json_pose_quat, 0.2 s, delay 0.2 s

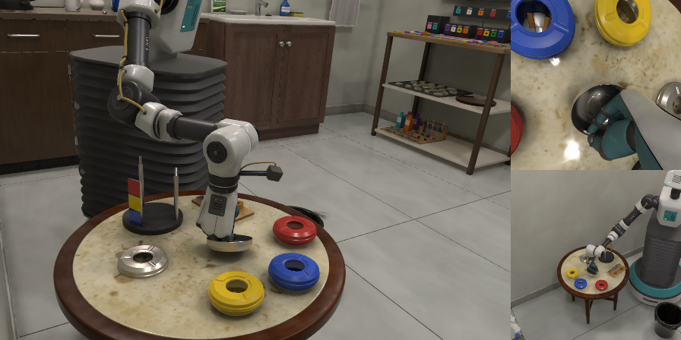R 470 -455 526, -10 63 -77, 3 -78 -63, 0, tips 12 39 123, 18 49 123, 7 44 68, -9 40 61, -21 40 55. Base. Camera 791 -1237 1030, -30 87 -38, 93 35 6
{"arm": {"position": [0.470, -0.455, 0.526], "rotation": [0.333, -0.941, -0.030, 0.042], "gripper": 0.000, "thumb": [0.012, 0.039, 0.123], "index": [0.018, 0.049, 0.123], "middle": [0.007, 0.044, 0.068], "ring": [-0.009, 0.040, 0.061], "little": [-0.021, 0.040, 0.055]}, "base": [0.000, 0.000, 0.000]}

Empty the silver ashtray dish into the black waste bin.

{"arm": {"position": [0.470, -0.456, 0.528], "thumb": [0.016, 0.044, 0.122], "index": [0.017, 0.050, 0.123], "middle": [0.007, 0.044, 0.065], "ring": [-0.009, 0.041, 0.058], "little": [-0.021, 0.040, 0.053]}}
